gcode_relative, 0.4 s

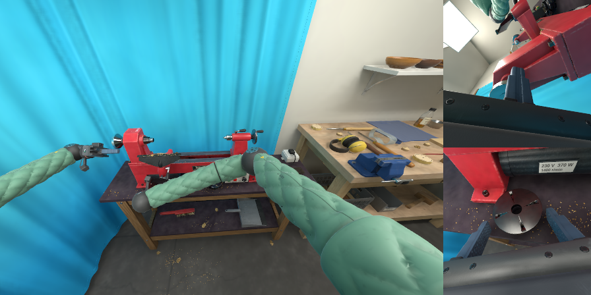R 698 341 25, 74 22 -64, 28 -96 0, 94. L 788 482 250, -4 -100 0, 71 -3 -71, 0. Base. Head -5 36. Camera 151 1 718, 80 -7 -60, -9 -100 1

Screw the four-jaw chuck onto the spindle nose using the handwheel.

T1 G91 G1 X-74.9 Y-49.4 Z10.7 A0.0 B0.0 C-5.9 S96.9
T2 G91 G1 X-0.3 Y-0.1 Z0.3 A0.0 B0.0 C0.0 S0.1
